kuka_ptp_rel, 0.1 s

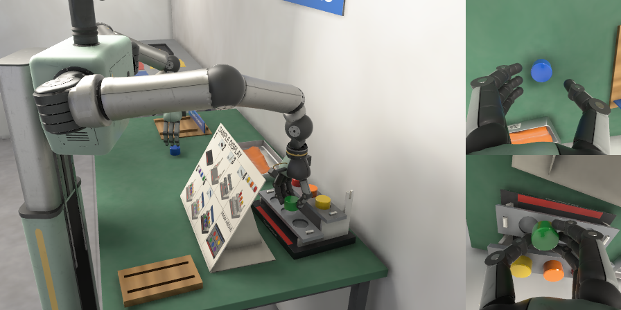R joints 99 1 -120 63 -67 21 24, 618 -23 943, 0 -1 -100, -64 76 0, 40, tips 0 -27 144, 23 22 145, 0 31 147, -23 20 145. L joints 82 121 -107 124 -67 -10 -5, 178 553 891, 0 0 -100, 8 100 0, 70, tips 0 45 145, 23 -42 147, 0 -43 147, -23 -43 146. Torso joints 785. Base. Camera 466 -1142 1617, -2 90 -43, 100 3 1

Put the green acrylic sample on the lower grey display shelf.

R: PTP_REL {A1 -0.47, A2 -2.22, A3 0.50, A4 -1.36, A5 -0.42, A6 0.01, A7 0.95}
R: GRIP(24.6)
L: PTP_REL {A1 0.00, A2 -0.02, A3 0.01, A4 0.04, A5 -0.02, A6 -0.02, A7 0.05}
L: GRIP(70.2)
